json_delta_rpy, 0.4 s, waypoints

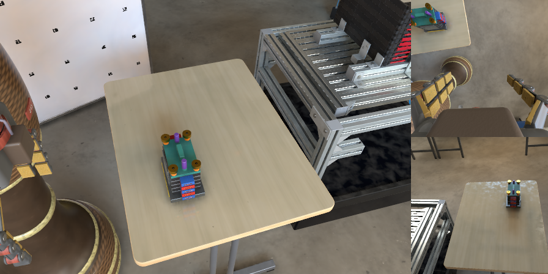R 318 -421 1096, 0 0 -100, 0 -100 0, 132. Camera 512 -713 1538, 14 66 -74, 98 -20 1

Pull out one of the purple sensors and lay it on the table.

{"arm": {"position": {"x": -0.4, "y": 0.1, "z": -105.5}}}
